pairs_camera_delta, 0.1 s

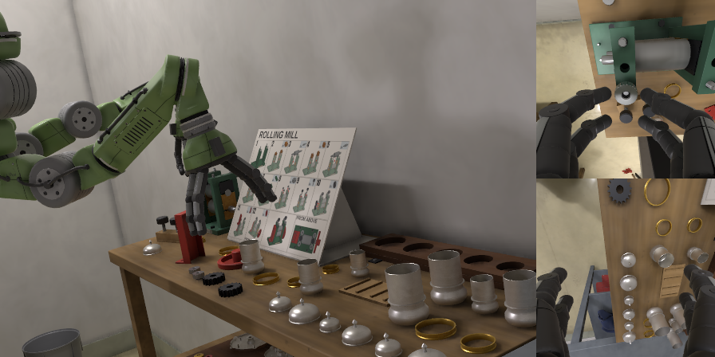R -64 59 1230, 37 93 10, 81 -37 45, 126, tips 18 -74 147, 18 74 147, -18 74 147, -18 -74 147. L -217 -24 1938, 8 99 12, 43 8 -90, 31, tips 18 24 146, 18 -24 146, -18 -24 146, -18 24 147. Base. Camera 430, -17 -97 -16

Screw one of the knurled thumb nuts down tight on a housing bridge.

R: position x=+0 y=+0 z=+0 rotation rx=+0.0 ry=+0.0 rz=+0.0 index index_x=+0 index_y=+0 index_z=+0 middle middle_x=+0 middle_y=+0 middle_z=+0 ring ring_x=+0 ring_y=+0 ring_z=+0 | L: position x=+2 y=+1 z=-3 rotation rx=-2.3 ry=-13.4 rz=-2.4 grip=-3 thumb thumb_x=+0 thumb_y=-3 thumb_z=+0 index index_x=+0 index_y=+3 index_z=+0 middle middle_x=+0 middle_y=+3 middle_z=+0 ring ring_x=+0 ring_y=-4 ring_z=+0 | base forward=+0 left=+0 turn_left=+0.0
